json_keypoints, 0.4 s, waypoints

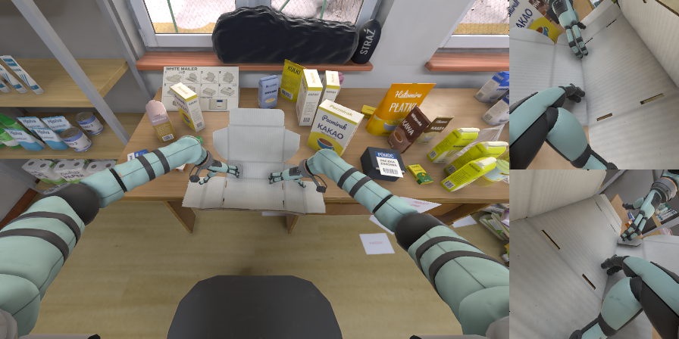R 515 -126 761, 14 -1 -99, 13 99 1, 81, tips 15 -26 94, 18 105 93, 1 104 94. L 513 136 789, -6 16 -99, -36 92 17, 81, tips 13 31 89, 18 -110 90, 4 -109 91. Base. Head 0 48. Camera 111 1 1397, 60 0 -80, 0 -100 0
{"right": {"points": [498.6, -124.9, 880.1, 508.4, -176.2, 761.0, 521.5, -76.5, 761.6], "thumb": [15.0, -26.0, 93.7], "index": [17.7, 104.9, 93.5], "middle": [1.5, 104.4, 93.5]}, "left": {"points": [520.3, 116.6, 907.3, 494.7, 181.8, 797.6, 530.6, 89.3, 780.5], "thumb": [12.9, 30.9, 89.1], "index": [17.7, -109.8, 89.7], "middle": [4.2, -109.1, 91.3]}, "base": [0.0, 0.0, 0.000], "head": [0.002, 0.839]}

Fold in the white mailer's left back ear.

{"right": {"points": [500.3, -124.7, 865.5, 509.7, -178.4, 747.3, 522.2, -78.6, 745.8], "thumb": [13.2, -12.8, 100.6], "index": [17.0, 94.1, 98.6], "middle": [2.9, 101.6, 95.6]}, "left": {"points": [524.2, 114.8, 903.0, 498.4, 180.1, 793.5, 534.4, 88.1, 776.1], "thumb": [13.0, 30.7, 88.9], "index": [18.4, -110.0, 89.6], "middle": [3.4, -111.8, 90.3]}, "base": [0.1, 0.0, 0.000]}
